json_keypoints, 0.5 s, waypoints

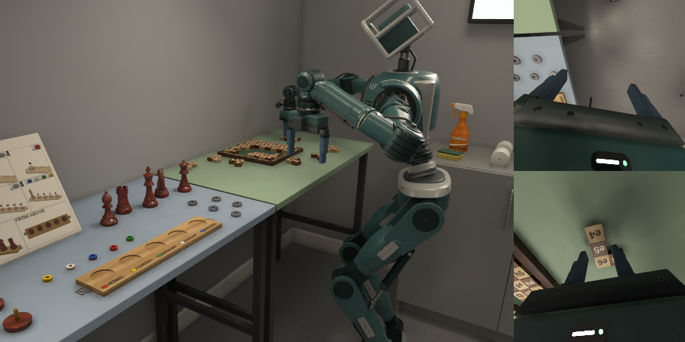R 544 -511 839, 0 0 -100, -34 -94 0, 43. L 266 439 1013, 0 1 -100, -86 50 0, 110. Base. Camera 23 1690 1373, 28 -91 -31, -95 -30 2
{"right": {"points": [544.6, -511.5, 959.4, 555.0, -481.5, 839.4, 533.3, -541.0, 839.4]}, "left": {"points": [265.8, 437.7, 1132.7, 209.5, 471.2, 1013.0, 321.9, 405.9, 1012.5]}, "base": [0.0, 0.0, 0.000]}

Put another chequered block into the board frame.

{"right": {"points": [544.5, -510.8, 944.3, 555.0, -480.7, 824.4, 533.4, -540.3, 824.3]}, "left": {"points": [265.7, 437.7, 1132.8, 209.4, 471.3, 1013.0, 321.8, 405.9, 1012.5]}, "base": [0.2, 0.0, 0.000]}
